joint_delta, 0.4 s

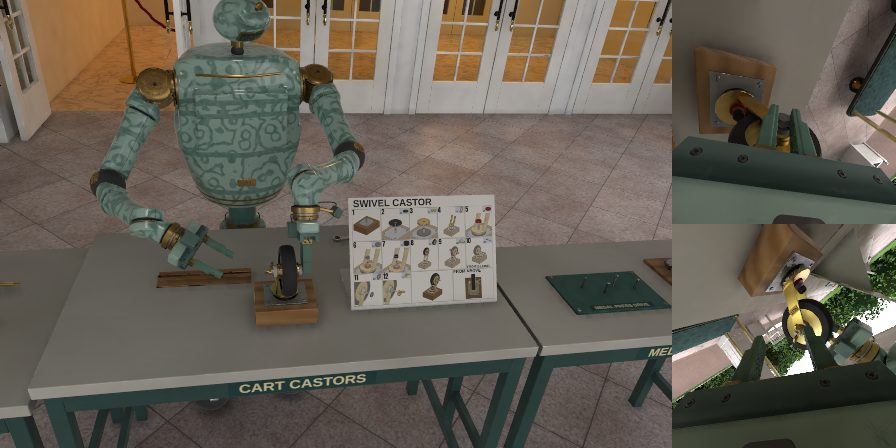R joints 33 32 -32 88 104 -57 -10, 555 -121 160, 42 81 -41, -70 58 42, 50. L joints 66 10 -57 67 72 -101 -19, 619 73 165, 36 -6 -93, 93 -7 37, 15. Torso joints 422. Base. Camera 1624 -204 902, -82 28 -50, 29 95 6

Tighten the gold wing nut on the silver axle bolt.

R558535450539420401366500 L480493499556501330897485 B500500500
